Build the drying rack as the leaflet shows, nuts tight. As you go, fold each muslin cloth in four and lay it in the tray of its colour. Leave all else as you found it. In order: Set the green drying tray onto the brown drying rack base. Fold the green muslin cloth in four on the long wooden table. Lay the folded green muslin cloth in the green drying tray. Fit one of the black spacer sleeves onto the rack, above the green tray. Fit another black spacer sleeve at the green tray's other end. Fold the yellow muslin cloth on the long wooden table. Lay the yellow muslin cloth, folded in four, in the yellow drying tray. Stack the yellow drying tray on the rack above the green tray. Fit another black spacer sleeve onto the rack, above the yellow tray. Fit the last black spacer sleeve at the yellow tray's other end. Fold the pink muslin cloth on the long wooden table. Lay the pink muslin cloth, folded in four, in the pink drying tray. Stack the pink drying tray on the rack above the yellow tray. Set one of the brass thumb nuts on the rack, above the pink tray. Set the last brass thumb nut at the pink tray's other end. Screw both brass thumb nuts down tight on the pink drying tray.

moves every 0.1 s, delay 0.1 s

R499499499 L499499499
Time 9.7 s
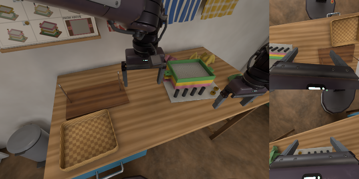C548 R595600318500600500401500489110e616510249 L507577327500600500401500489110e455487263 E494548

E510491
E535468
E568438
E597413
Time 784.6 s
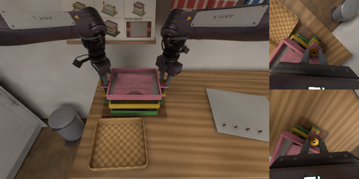C547 R538604359500600500560500420029e576514295 L462604358500600500440500580028e421519296 E500547

R500499499501526500500 L500500499500526500500
R500499499500537500500 L500499498500537500500
R500499499500541501500 L500499498500541500500
R500499499500542501500 L500499499500541500500e510491498
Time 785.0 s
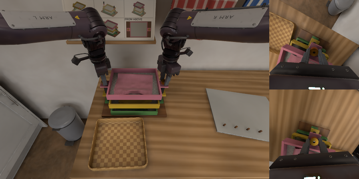C547 R538604359500600500530500405029e577517296 L462604358501600500470500595027e422517295 E500547

R500499499500541500500e499506504 L500499499501541500500e507495500
R500499499500541500500e496501502 L500499499501541500500
R500499499500541500500 L500499499501541500500e503503503
R500499499500532500500e497503502 L500499499501532500500
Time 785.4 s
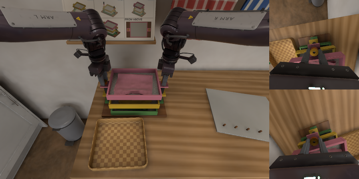C547 R538604359500600500476500403029e578519297 L462604358501600500524500597027e424514294 E500547

R500499499500516500500 L500499499501516500500
hold
hold
R500499499501500500510 L500499499500500500510
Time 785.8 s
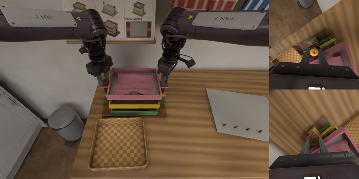C547 R538604359500600500442500419029e578519297 L462604358500600500558500581027e424514294 E500547

R500499499501500500504 L500499499500500500506
hold
hold
hold
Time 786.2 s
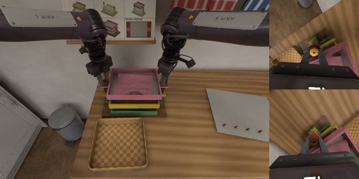C547 R538604359500600501441501419038e579519297 L462604358500600500558500581030e424514294 E500547

hold
R500500498500497500500 L500499498500497500500
R500499499500482500500 L500499498500482500500
R500499499500467500500 L500500499500467500500
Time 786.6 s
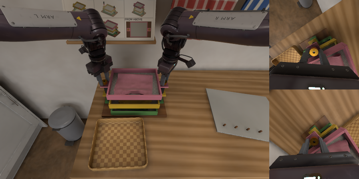C547 R538604359500600501443501418033e579519297 L462604358500600500557500582033e424514294 E500547

R500499499500460500500e491492499 L499500499500460500500
R500500498500459500500 L499500498500459500500
R500499498500459500500 L500499498500459500500
R500499498500459499500e494499501 L500499498500459500500e502504503
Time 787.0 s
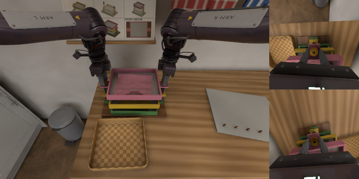C547 R538604359500600500495500400033e577516295 L462604358500600500505500600033e422518296 E500547

R500499499500459500500 L500499499500459500500
R500500499500461500500e497503502 L500500499500461500500e503502502
R500499499501476500500 L500500498500476500500
R500499498500492500500 L500499498500492500500
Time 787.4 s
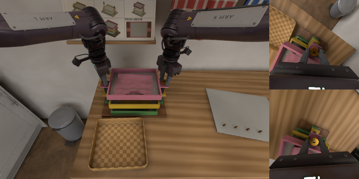C547 R538604359500600500547500412033e576515295 L462604358500600500452500588033e421520296 E500547

R501499498500499500500
R500500499500500500484 L500499499500500500484
hold
hold
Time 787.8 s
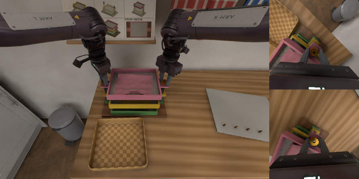C547 R538604359500600500560500420033e576515295 L462604358500600500440500580033e421519296 E500547

L500500498
hold
hold
R500499499501503500500 L500500498500503500500
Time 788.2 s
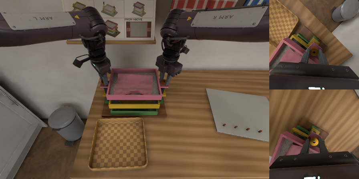C547 R538604359500600500560500420029e576515295 L462604359500600500440500580029e421519296 E500547

R500499499501518500500 L500500498500518500500
R500499499500533500500 L500500498500533500500
R500499499500540501500 L500500498500540500500e508492499
R499499499500541501500 L500500498500541500500
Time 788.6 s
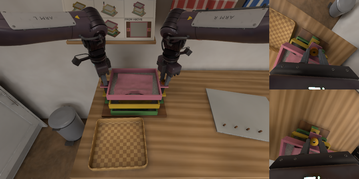C547 R538604359500600500537500407027e577517296 L462604358500600500463500593029e422518296 E500547

R499499499500541500500e499508504 L500500499500541500500
R499499499500541500500e496503502 L500500499500541500500e505499500
R499499499500541500500 L500500499501541500500
R499499499500538501500e496500501 L500500499501538500500e502503502
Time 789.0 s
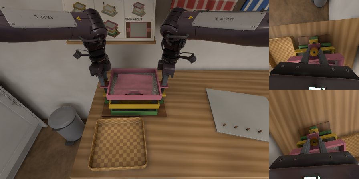C547 R538604359500600500475500403027e578519297 L462604359500600500525500597029e423515295 E500547

R499499499500524501500 L500499499500524500500
hold
R500499500500501500500 L500499499500501500500
hold
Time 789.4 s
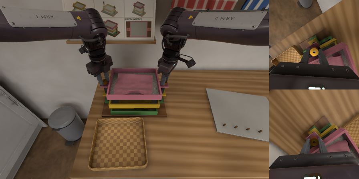C547 R538604359500600500442500419027e578519297 L462604358500600500558500582029e424515295 E500547

hold
R500499500501500500510 L500499499500500500510
R500499499501500500506 L500499499500500500504
hold
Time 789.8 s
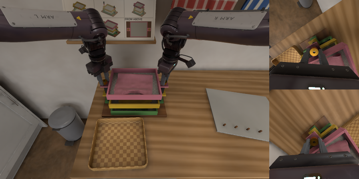C547 R538604359500600500441500419027e578519297 L462604358500600500558500582029e424515295 E500547

hold
hold
R500499499
R500499499500497500500 L500500498500497500500
